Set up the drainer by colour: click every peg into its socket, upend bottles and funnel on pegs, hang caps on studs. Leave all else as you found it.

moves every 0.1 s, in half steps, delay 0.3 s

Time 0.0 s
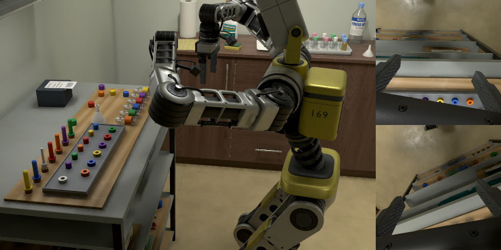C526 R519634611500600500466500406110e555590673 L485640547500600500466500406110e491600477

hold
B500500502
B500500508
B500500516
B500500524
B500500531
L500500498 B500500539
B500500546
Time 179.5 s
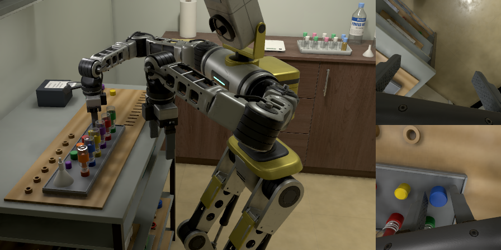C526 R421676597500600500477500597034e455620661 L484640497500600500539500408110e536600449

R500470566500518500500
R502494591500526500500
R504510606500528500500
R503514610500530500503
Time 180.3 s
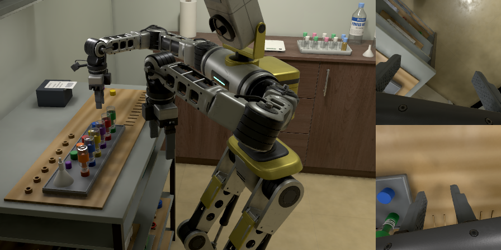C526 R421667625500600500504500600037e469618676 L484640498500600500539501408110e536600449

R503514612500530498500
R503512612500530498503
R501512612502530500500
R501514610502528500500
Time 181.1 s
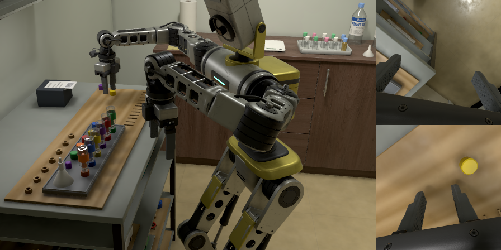C526 R422673674500600500546500589040e491618690 L484640497500600500539500408110e536600449

R499502518e501500502
Re500500502
R500500500
R500500500500500500500
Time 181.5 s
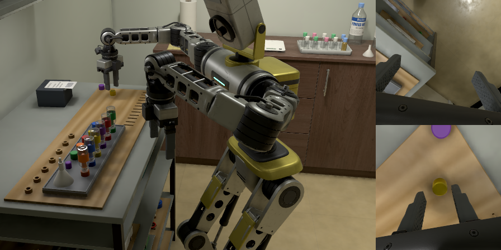C526 R422674685500600500556500583040e494618691 L484640497500600500539500408110e536600450

R500504500
R500516498
R500530498
R500534500
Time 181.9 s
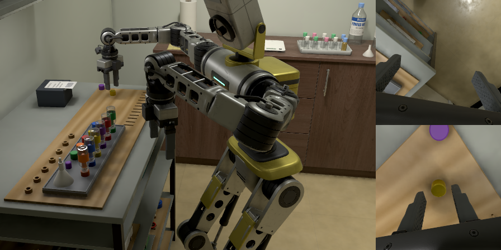C526 R422674686500600500556500583040e494618691 L484640497500600500539500408110e536600450

R500528500
R500516500
hold
hold
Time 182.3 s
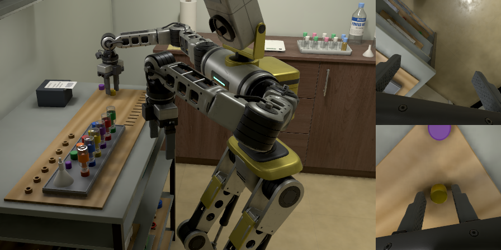C526 R422680686500600500556500583040e494619691 L484640497500600500539500408110e536600450

hold
R500500500500500500496
hold
R500500500500500500496
hold
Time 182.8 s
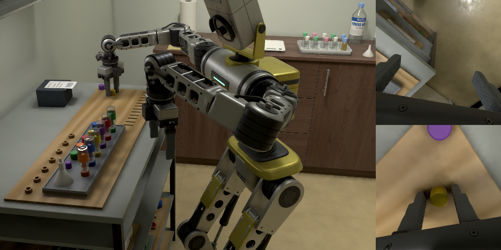C526 R422681686500600500556500583040e494619691 L484640497500600500539500408110e536600450

R500500500500500500496
hold
R500500500500500500496
hold
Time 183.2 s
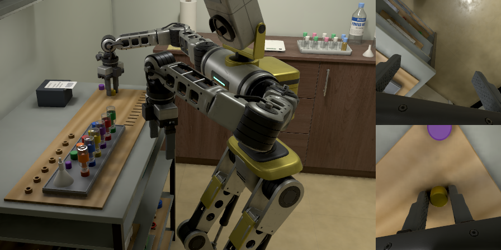C526 R422681686500600500556500583028e494619691 L484640497500600500539500408110e536600450

R500500500500500500496
hold
R500490498
R501474496
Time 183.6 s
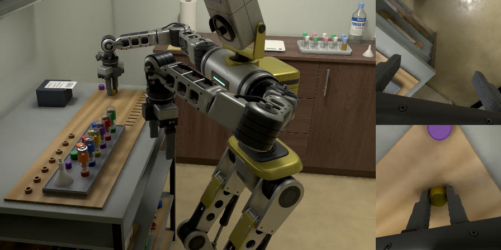C526 R422681686500600500556500583024e494619691 L484640497500600500539500408110e536600450

R499468479500494500500
R498476450500486500500
R495484420500480500500
R496488400500474500500
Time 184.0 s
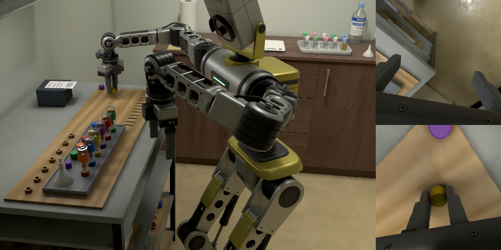C526 R422678685500600500556500583024e494618691 L484640497500600500539500408110e536600450

R497488390500470500500
R497488388500470500500
R497488388498470500500
R497488388498470500500
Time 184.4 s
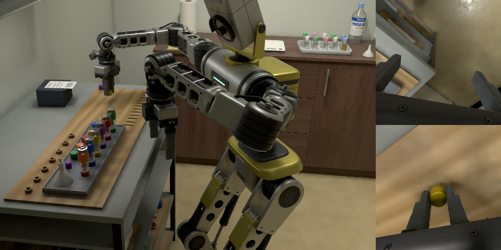C526 R421674667500600500541500591024e491618690 L484640497500600500539500408110e536600450

R495488387498470500500e442494467 Le500500500
R495488389500470498500
R495486389500470500500
R497490388500470500500
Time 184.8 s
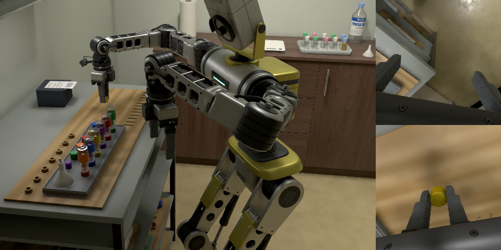C526 R421672643500600500519500598024e482619685 L484640498500600500539500408110e536600450

R497490388500472500500
R495488389498472500500
R495488389498470500500
R496488392500470500500
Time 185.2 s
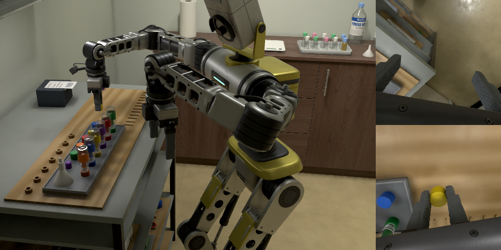C526 R420669618500600501497499600024e468617675 L484640498500600500539500408110e536600449

R498492402500474500500e456488429
R498494419500478502500
R498504444500484502500
R497516470
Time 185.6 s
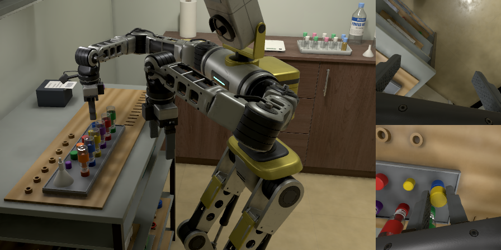C526 R419667595501600501476500597024e455617660 L484640497500600500539500408110e536600449

R499520489498498500500
hold
hold
hold
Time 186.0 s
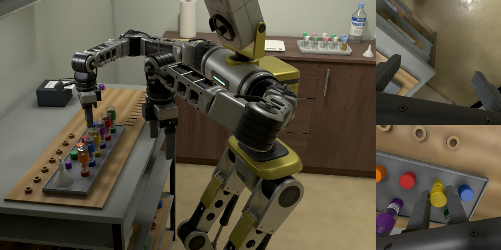C526 R419668585500600501467499594024e450616650 L484640497500600500539500408110e536600449

R500512500
R502522500
R502526500
R500522502
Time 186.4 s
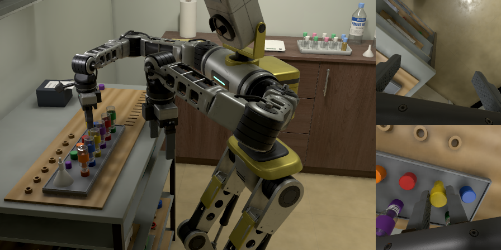C526 R419669584500600500466500594024e450616650 L484640497500600500539500408110e536600449

R500520502
R500518500
hold
R498504500
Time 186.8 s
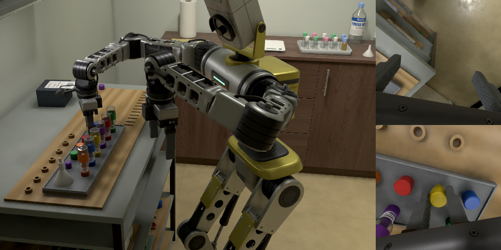C526 R419674585500600500466500594024e450618650 L484640497500600500539500408110e536600449

hold
R500500500
R500500500500500500510
hold
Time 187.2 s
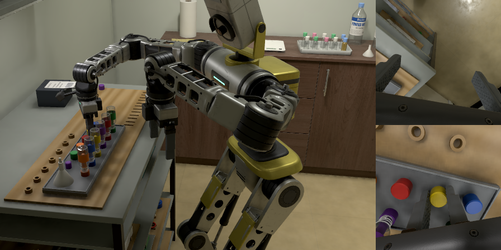C526 R419676585500600500466500594024e450619650 L484640497500600500539500408110e536600449

hold
hold
hold
hold
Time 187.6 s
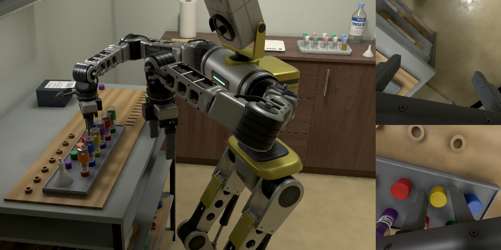C526 R419676585500600500466500594034e450619650 L484640497500600500539500408110e536600449

R500480500
R501460502
R499446512500502500500
R497448528500506500500
R494466556500514500500
R494490583500522500500
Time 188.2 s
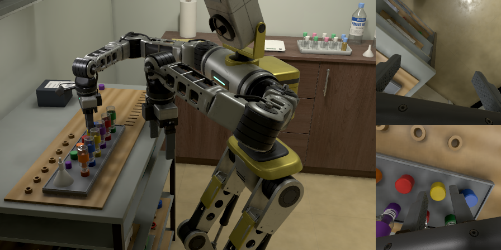C526 R419671585500600500466500594034e450618650 L484640497500600500539500408110e536600449

R491504601500524500500
R490508605500524498503
R490510607500526498500
R490510607500526500500
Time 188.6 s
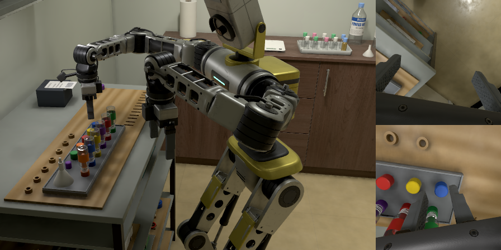C526 R418665596500600500476500597034e454616659 L484640497500600500539500408110e536600449

R490510607502526500500
R490510607502526500500
R490510607500526500500
R490508607500524500500
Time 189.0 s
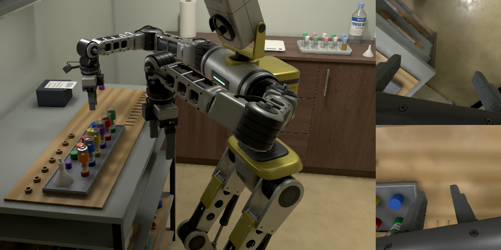C526 R415667619500600499494501600037e465617672 L484640497500600500539501408110e536600449

R490508605502524500500
R490508605502526500500
R490510607500526500500
R490510607500526500503
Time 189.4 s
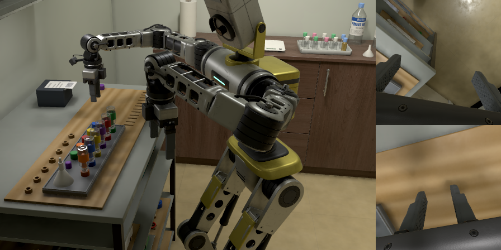C526 R413669645500600500516500599037e474618681 L484640498500600500539500408110e536600449

R490510607500526500500
R490508607502524500500
R490508605502524500500
R491508603502526500500
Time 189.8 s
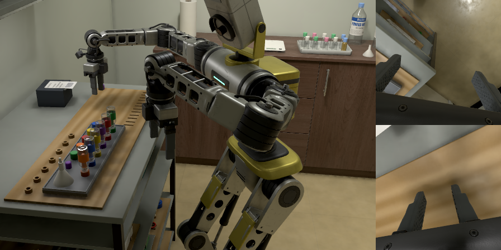C526 R411671668500600500535500594040e481618685 L484640498500600500539500408110e536600449

R491508593500522500500
R491508578500518500500
R494506556502514500500
R495502536502508500500
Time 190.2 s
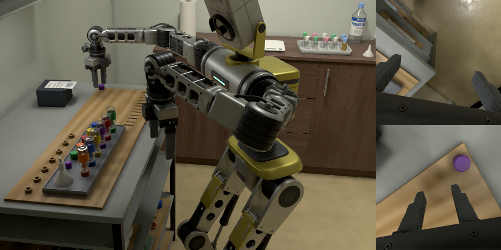C526 R409673691500600500552500586040e481619685 L484640497500600500539500408110e536600449

R498500518502504500500
hold
hold
R500516498
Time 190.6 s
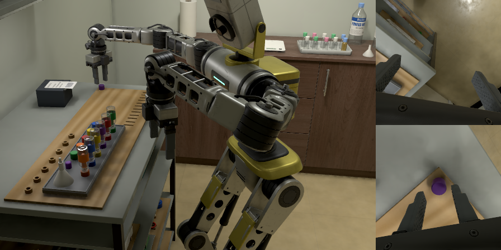C526 R408674702500600500559500581040e477619683 L484640497500600500539500408110e536600449

R499532498
R500536500
R500528500
R500516500
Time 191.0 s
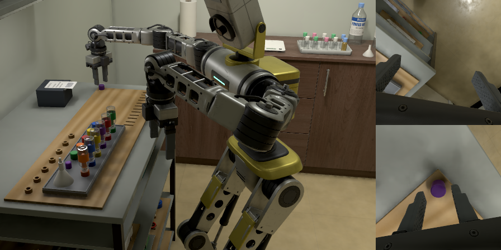C526 R408676702500600500559500581040e477619682 L484640497500600500539500408110e536600449

hold
hold
hold
R500500500500500502496
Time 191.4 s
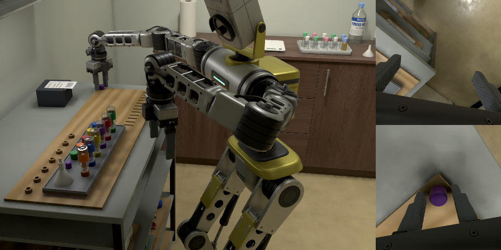C526 R407681702500600500559500581040e477621682 L484640497500600500539500408110e536600449

hold
R500500500500500500496
hold
R500500500500500500496
hold
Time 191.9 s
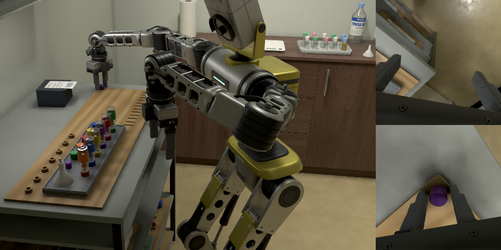C526 R407681702499600500559500581036e477620683 L484640497500600500539500408110e536600449

R500500500500500500496
hold
R500500500500500500496
hold
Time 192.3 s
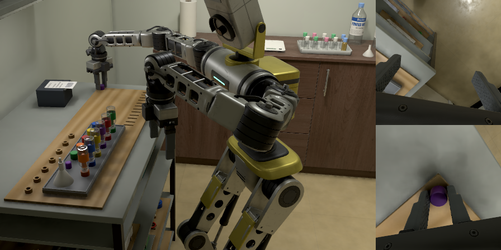C526 R407681702500600500559500581028e477620682 L484640497500600500539500408110e536600449

R500490498
R499476496
R501470480500496500500
R501478455500492500500
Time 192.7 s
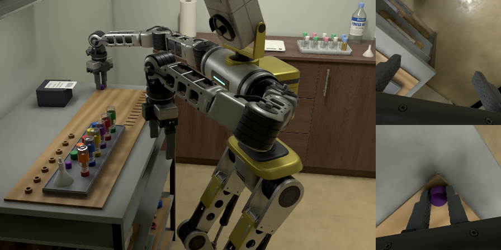C526 R407681702500600500559500581024e477621682 L484640497500600500539500408110e536600449

R502488428500490500500
R503492406500488500500
R504492394499484498500
R503492389499484498500
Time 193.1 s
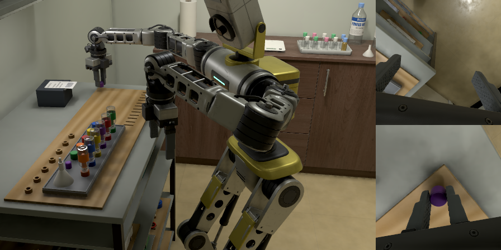C526 R407676697499600500557500582024e479619684 L484640497500600500539500408110e536600449

R503494389498484500500
R503494391500484500500
R503494391500484500500
R503494389498484500500
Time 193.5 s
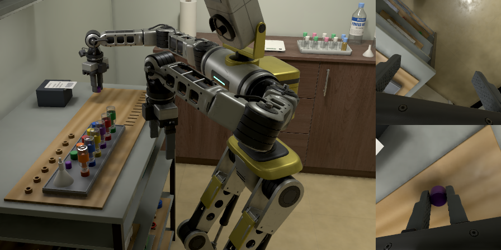C526 R408674678500600500549500587024e480619684 L484640497500600500539500408110e536600449

R503494389498484500500
R503492391500484500500e458498469
R503492391500484500500e455496464
R503492391498484500500
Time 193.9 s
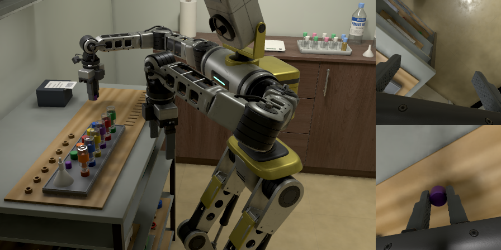C526 R409673651500600500537500593024e475620681 L484640497500600500539500408110e536600449

R503494391498484500500
R503492391500484500500
R503492391500484500500
R503492391500486500500
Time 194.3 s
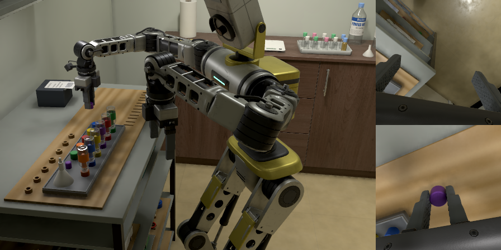C526 R409671628500600500526500597024e466620673 L484640497500600500539500408110e536600449

R503494391500486500500
R503494391500484500500
R503494391500484500500e463494418
R503492391498484501500e468490416 Le502496499
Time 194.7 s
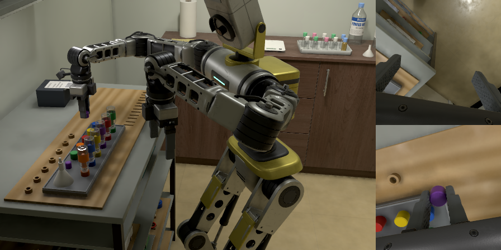C526 R410670607500600500515500599024e455621660 L484640497500600500539500408110e536600449

R503492391498484501500
R503494391500484500500
R501492391500484500500
R503494391500484502500
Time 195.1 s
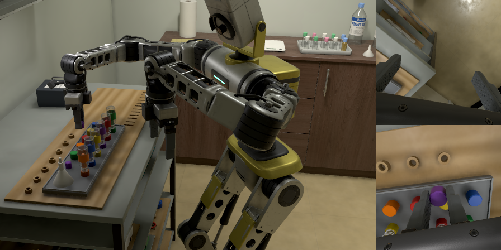C526 R411668583500600501504499600024e447620643 L484640498500600500539500408110e536599449

R502494393500484502500
R502494395500484500500
R504494404498486500500
R504498420498488501500
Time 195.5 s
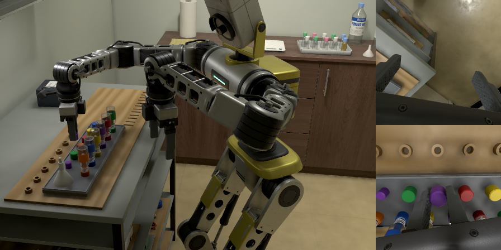C526 R411667560500600500492500600024e443619621 L484640497500600500539500408110e536600449

R501506447500492502500
R499518473
R498520491
hold
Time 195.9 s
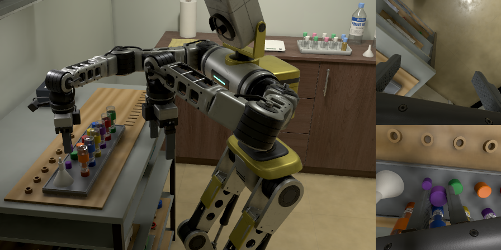C526 R412666536500600500480500598024e446617600 L484640497500600500539500408110e536600449

R500502500
hold
hold
R500510500
